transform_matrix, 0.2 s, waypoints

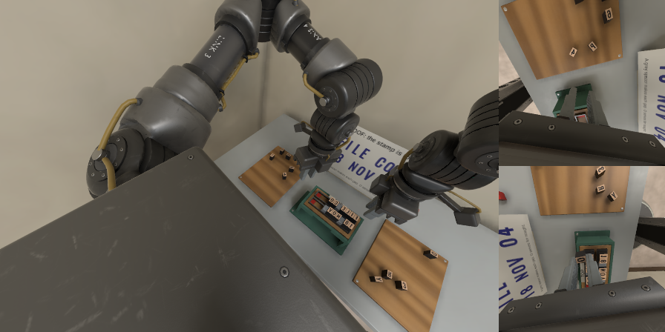R 436 -21 143, 1 0 -100, -97 -26 -1, 17. L 425 161 107, 0 0 -100, 92 -40 0, 21. Base. Camera 98 56 550, 38 45 -81, 77 -64 0
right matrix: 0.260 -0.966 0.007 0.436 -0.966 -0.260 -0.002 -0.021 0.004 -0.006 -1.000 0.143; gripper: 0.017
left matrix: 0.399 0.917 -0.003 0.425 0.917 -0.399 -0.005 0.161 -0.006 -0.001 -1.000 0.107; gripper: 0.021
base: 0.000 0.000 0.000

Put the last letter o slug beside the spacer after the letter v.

right matrix: 0.166 -0.986 0.000 0.406 -0.986 -0.166 0.003 0.033 -0.003 0.000 -1.000 0.154; gripper: 0.000
left matrix: 0.656 0.755 0.002 0.442 0.755 -0.656 0.002 0.201 0.003 0.000 -1.000 0.083
